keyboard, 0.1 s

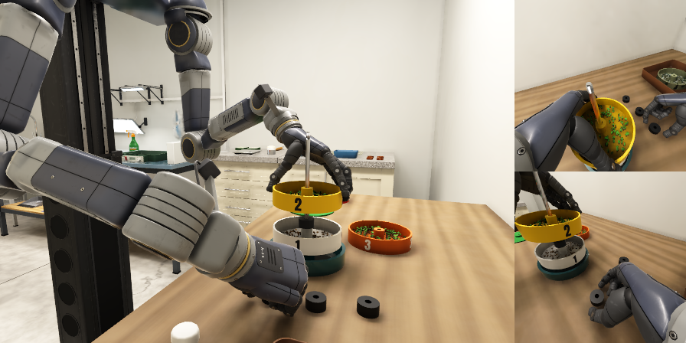R 19 248 429, -5 81 59, 100 0 8, 26, tips 15 18 124, 15 76 126, 7 43 74, -10 40 66, -21 39 60. L 92 134 572, -17 88 -44, -92 1 38, 96, tips 16 24 117, 21 -118 118, 4 -117 120, -13 -113 119, -28 -107 101. Base. Camera 268, 0 16 99, 100 1 0

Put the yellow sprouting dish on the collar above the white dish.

L> f8
